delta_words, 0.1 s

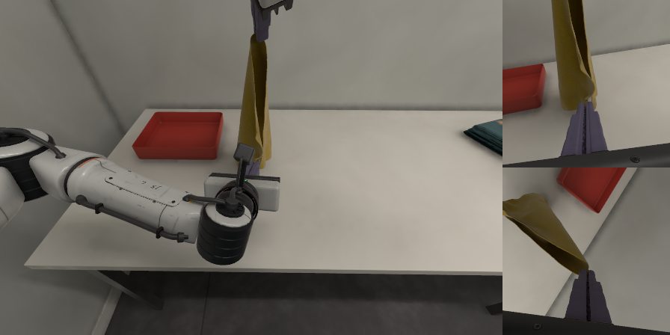R 20 92 486, 6 72 70, -38 -63 68, 2. L 7 345 345, 15 45 88, 99 -5 -14, 2. Base. Head 0 45. Camera 1305, 0 71 71, 100 0 0

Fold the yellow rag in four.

R left 12 down 6 near 3 tipnear 1 ccw 6 tipright 3 close 2 L left 9 up 13 near 31 tipnear 5 ccw 1 close 2 B500500500 E500500
